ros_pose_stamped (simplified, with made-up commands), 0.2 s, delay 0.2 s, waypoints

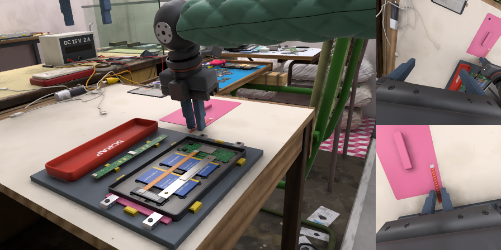R 772 126 14, 19 -2 -98, -11 -99 0, 16. L 778 399 235, 0 0 -100, 0 -100 0, 110. Camera 239 -161 253, 80 46 -37, 48 -88 -6
right_pose: {position: {x: 0.7724, y: 0.1258, z: 0.0137}, orientation: {x: 0.994, y: -0.055, z: 0.096, w: 0.005}}
right_gripper: {position: 0.0157}
left_pose: {position: {x: 0.7777, y: 0.3994, z: 0.2348}, orientation: {x: 1.000, y: 0.000, z: -0.001, w: 0.000}}
left_gripper: {position: 0.1100}

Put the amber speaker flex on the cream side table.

right_pose: {position: {x: 0.7724, y: 0.1258, z: 0.0237}, orientation: {x: 0.994, y: -0.054, z: 0.094, w: 0.006}}
left_pose: {position: {x: 0.7773, y: 0.3995, z: 0.2350}, orientation: {x: 1.000, y: 0.000, z: 0.000, w: 0.000}}
